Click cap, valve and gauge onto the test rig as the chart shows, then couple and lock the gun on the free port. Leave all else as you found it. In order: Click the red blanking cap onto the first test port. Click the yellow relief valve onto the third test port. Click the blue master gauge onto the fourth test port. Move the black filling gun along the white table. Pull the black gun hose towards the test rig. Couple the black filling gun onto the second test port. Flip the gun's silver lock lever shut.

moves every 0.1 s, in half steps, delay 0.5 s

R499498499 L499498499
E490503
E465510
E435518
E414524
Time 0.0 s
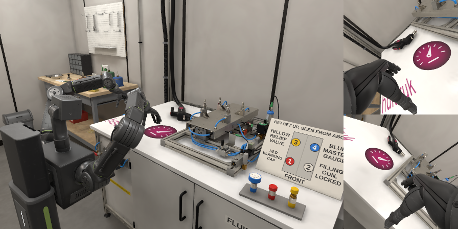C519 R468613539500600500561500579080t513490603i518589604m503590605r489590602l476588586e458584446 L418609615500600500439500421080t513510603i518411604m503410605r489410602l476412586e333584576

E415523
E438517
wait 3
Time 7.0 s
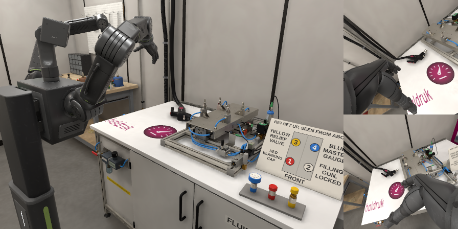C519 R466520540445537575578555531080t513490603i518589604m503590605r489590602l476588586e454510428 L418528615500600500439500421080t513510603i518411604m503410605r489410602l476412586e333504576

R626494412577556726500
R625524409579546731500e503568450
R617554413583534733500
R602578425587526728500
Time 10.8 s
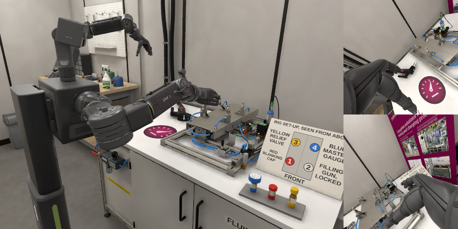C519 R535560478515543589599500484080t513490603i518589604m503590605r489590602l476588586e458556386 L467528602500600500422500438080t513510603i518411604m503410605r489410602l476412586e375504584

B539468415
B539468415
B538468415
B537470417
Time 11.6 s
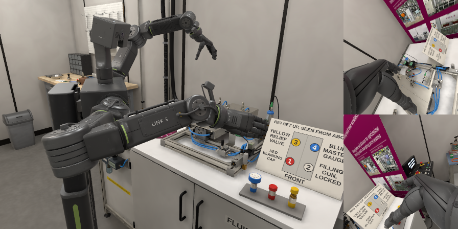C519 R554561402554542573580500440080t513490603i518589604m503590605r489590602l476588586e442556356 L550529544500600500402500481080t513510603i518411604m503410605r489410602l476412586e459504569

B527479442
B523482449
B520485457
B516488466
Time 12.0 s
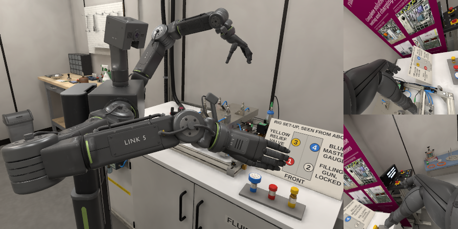C519 R549561365569542559565500424080t513490603i518589604m503590605r489590602l476588586e430556346 L576528505500600500400500503080t513510603i518411604m503410605r489410602l476412586e494504550

B512491475
B508494484
B504498493
hold
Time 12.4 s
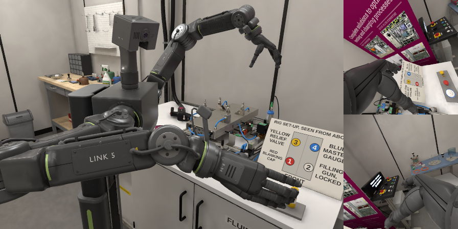C519 R541561341577542548553500415080t513490603i518589604m503590605r489590602l476588586e420556340 L589528474500600500402500518080t513510603i518411604m503410605r489410602l476412586e515504532

hold
hold
hold
hold
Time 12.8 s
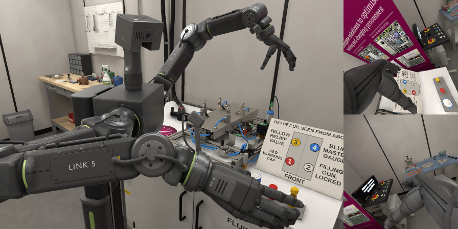C519 R538561333579542544548500412080t513490603i518589604m503590605r489590602l476588586e417556338 L593528464500600500403500523080t513510603i518411604m503410605r489410602l476412586e522504525

E505502
E523507
E551516
E584527
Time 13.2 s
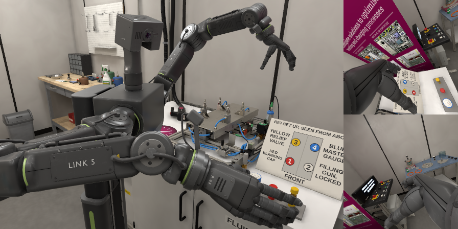C519 R538560334579542544548500412080t513490603i518589604m503590605r489590602l476588586e418556338 L593528465500600500403500523080t513510603i518411604m503410605r489410602l476412586e522504525

E615537
E639545
E655549
E661551
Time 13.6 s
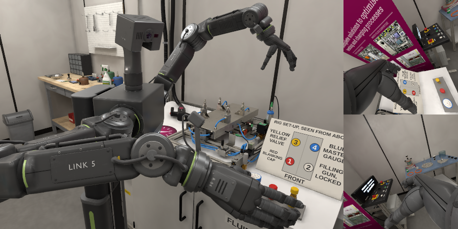C519 R538561334579542544548500412080t513490603i518589604m503590605r489590602l476588586e418556338 L593528464500600500403500523080t513510603i518411604m503410605r489410602l476412586e522504525

E658550
E644546
E621539
E591529
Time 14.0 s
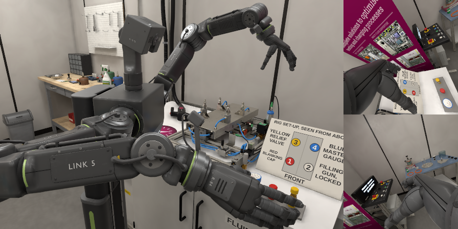C519 R538561334579542544548500412080t513490603i518589604m503590605r489590602l476588586e418556338 L593528464500600500403500523080t513510603i518411604m503410605r489410602l476412586e522504525

E556518
hold
hold
hold
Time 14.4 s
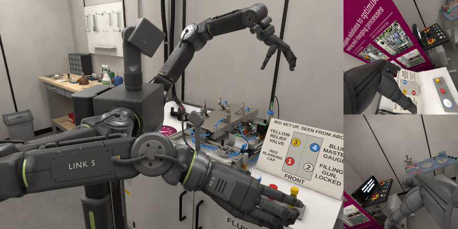C519 R538561334579542544548500412080t513490603i518589604m503590605r489590602l476588586e418556338 L593528464500600500403500523080t513510603i518411604m503410605r489410602l476412586e522504525

hold
hold
hold
hold
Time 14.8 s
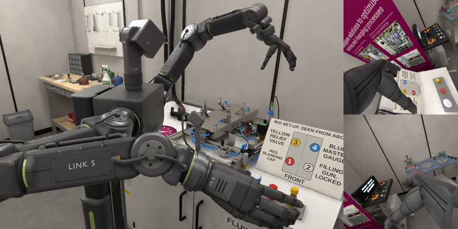C519 R538561334579542544548500412080t513490603i518589604m503590605r489590602l476588586e418556338 L593528464500600500403500523080t513510603i518411604m503410605r489410602l476412586e522504525

Lr500501500
Li501500500r500515501l500505502
Li502500500m501500500r500540492l502528506
Lm502500500r502553468l506550491
Lr502538454l506548467
Ll502526462
Ll501505475
Ll501499490
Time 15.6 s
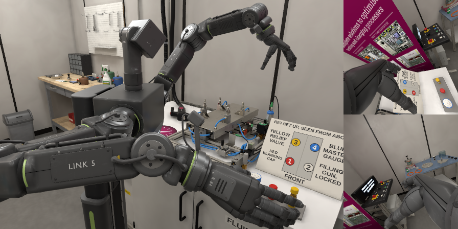C519 R538561334579542544548500412080t513490603i518589604m503590605r489590602l476588586e418556338 L593528464500600500403500523080t513510603i519411604m504410605r489428602l477421590e522504525

Lt500498501i500505501m500502500r500500498l501499496
L499506502498508499500t500495501m500505500
L501514496498516499500t500493501i500506501m500507500l500500499
L502528491497526498500t500493501i500505500m500511500
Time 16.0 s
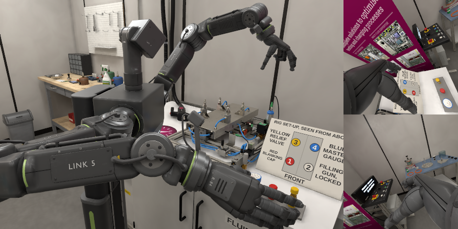C519 R538561334579542544548500412080t513490603i518589604m503590605r489590602l476588586e418556338 L593528464500600500403500523080t513511603i520411604m505410605r491466557l482468554e522504525

L505538486495534496500t500492500i500507500m500512500
L506552485494542495500t500489500i500510500m500510500
L505564484494544495500t500488501i500505501m500504500l500500499
L505578484494546495500t500499500i500501500m500501500
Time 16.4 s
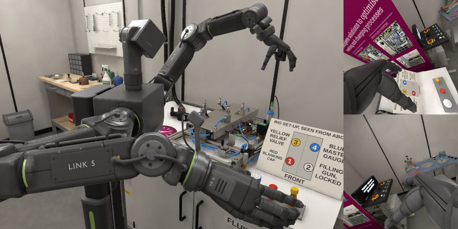C519 R538561334579542544548500412080t513490603i518589604m503590605r489590602l476588586e418556338 L593529464500600500403500526077t513506604i520416605m505415605r491466555l482467550e522504526

L506588482494546495500t500498500i500503500m500502500l501500500
L506598482494546495500t501483498i500508500m500510499r500500499l501500499
L506608482494546495500t500501500i500499500m500501500r501500500l501500500
L506618482494546495500t500503499i500500499e542568524
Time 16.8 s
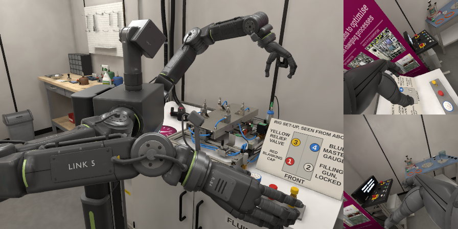C519 R538561334579542544548500412080t513490603i518589604m503590605r489590602l476588586e418556338 L594537461502600497411503546055t513494605i520426606m505427605r491466555l482467550e527510531

L506626482494546495500t499508500i500498499r500500501l500500501e544572518
L506632482494544495500e543576512
L505634484494542495500e546582509
L505636484494540495500e545588504
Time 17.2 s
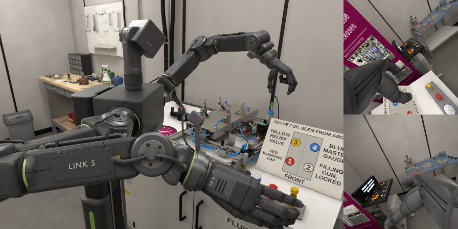C519 R538561334579542544548500412080t513490603i518589604m503590605r489590602l476588586e418556338 L596553457504600494427507568040t513485605i520430606m505433605r492466555l482467549e534519537

L505636484495540496500e541590498
L504636485495538496500e539596494
L504636485495536496500e537598488
L505636486495536496500e532600484
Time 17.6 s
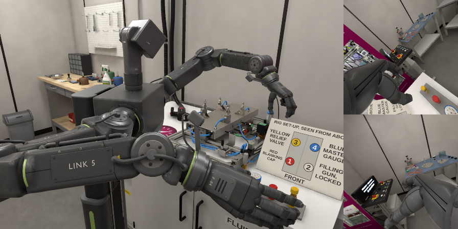C519 R538561334579542544548500412080t513490603i518589604m503590605r489590602l476588586e418556338 L597574454504599490447511584051t513493605i520428605m505428605r492466556l482467550e541531539

L505636486495534496500e528604479
L504630488495530496500e521600478
Re501502498 L502620491495522496500e517588478
L500596497497514498500
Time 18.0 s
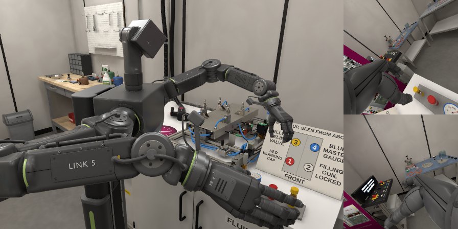C519 R538561334579542544548500412080t513490603i518589604m503590605r489590602l476588586e418556338 L598597450503599486467514593052t512493605i520428605m505428605r492466556l482467550e547546538

L498568499
L497538500
hold
hold
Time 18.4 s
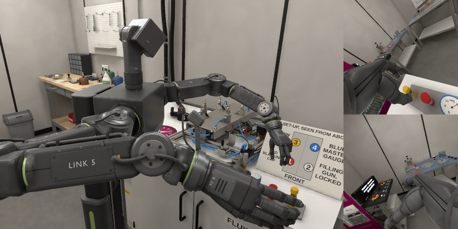C519 R538561334579542544548500412080t513490603i518589604m503590605r489590602l476588586e417555338 L599619448502599483484517597052t512493605i520428605m505428605r492466556l482467550e552563535

L498500503
hold
hold
hold
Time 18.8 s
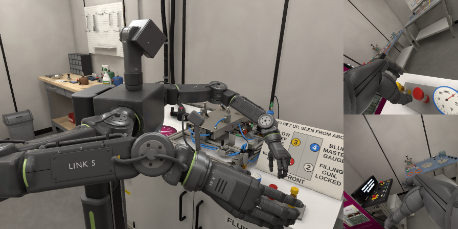C519 R538561334579542544548500412080t513490603i518589604m503590605r489590602l476588586e417556338 L599628448502598483487518598052t512493605i520428605m505428605r492466556l482467550e552569533

hold
L498496503
hold
hold
L498498503
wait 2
L496522502
L497546500
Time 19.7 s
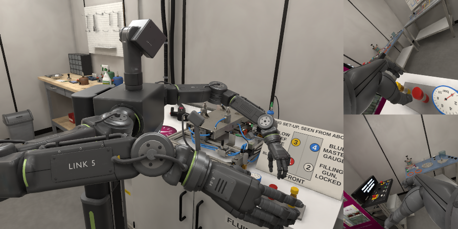C519 R538561334579542544548500412080t513490603i518589604m503590605r489590602l476588586e417556338 L599628448502598483487517598052t512493605i520428605m505428605r492466556l482467550e552569534

L496568499
L497574500
L497568500e502536484
L499552502e501528486
L499532502
hold
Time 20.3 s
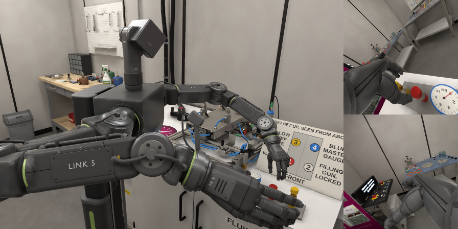C519 R538561334579542544548500412080t513490603i518589604m503590605r489590602l476588586e418556338 L599632448502598483487517598052t512493605i520428605m505428605r492466556l482467550e552572533

hold
Lt500497500i500503500m500503500
Lt500495500i500506500m500505500
Lt500495500m500505500
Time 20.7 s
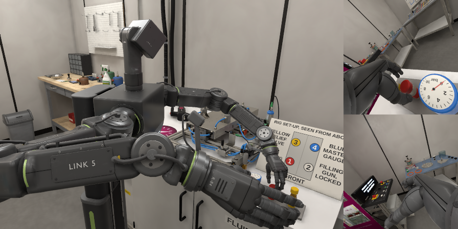C519 R538561334579542544548500412080t513490603i518589604m503590605r489590602l476588586e418556338 L599643448502598483487517598052t512493605i520428605m505428605r492466556l482467550e552578531

Lt500495500i500505500m500505500
Lt500496500i500505500m500505500
Lt500496500i500505500m500505500
Lt500496500i500504500m500505500
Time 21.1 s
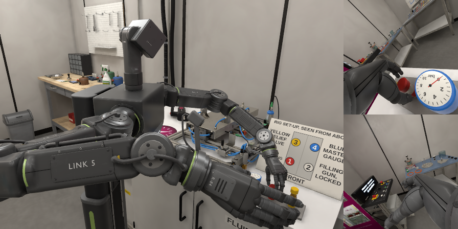C519 R538561334579542544548500412080t513490603i518589604m503590605r489590602l476588586e417556338 L599644448502598483487517598047t513491605i520431605m505431605r492466556l482467550e552578531

Lt500496500i500504500m500505500
Lt500495500i500504500m500505500
Lt500495500i500504500m500505500
Lt500501500i500504500m500500499
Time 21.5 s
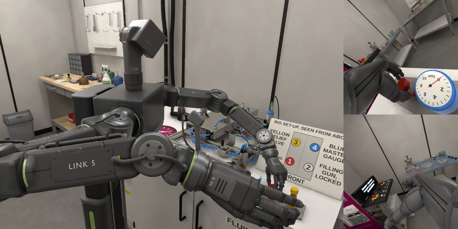C519 R538561334579542544548500412080t513490603i518589604m503590605r489590602l476588586e418556338 L599644447502598483487517598035t513485605i520438605m505437605r492466556l482467550e552578531

Lt500495499i500501500m500502499
Lt501488497i500503499m500505498r500500498l500500498
Lt501481495i499506498m500508497
Lt501480495i499508498m500509497r500500497l501500498
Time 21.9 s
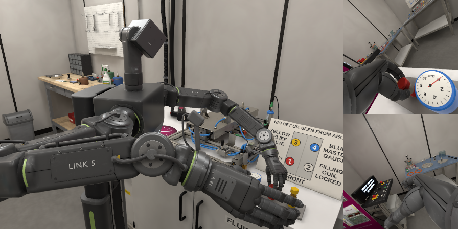C519 R538561334579542544548500412080t513490603i518589604m503590605r489590602l476588586e418556338 L599644448502598483487517598028t513483605i520442605m505442606r492466556l482467550e552578531

Lm500510497l501499498
Lr500500498
Lt501482495r500500498l500500498
Lr500500498l500500498
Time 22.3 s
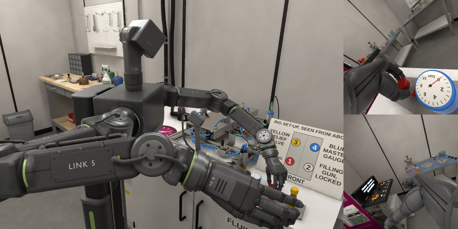C519 R538561334579542544548500412080t513490603i518589604m503590605r489590602l476588586e418556338 L599644448502598483487517598026t513481604i520443605m505442605r492466554l482467549e552578531

hold
Lr500500498l500500498
L498484503
L498460503
L499426512500496500500r500499498l500499499
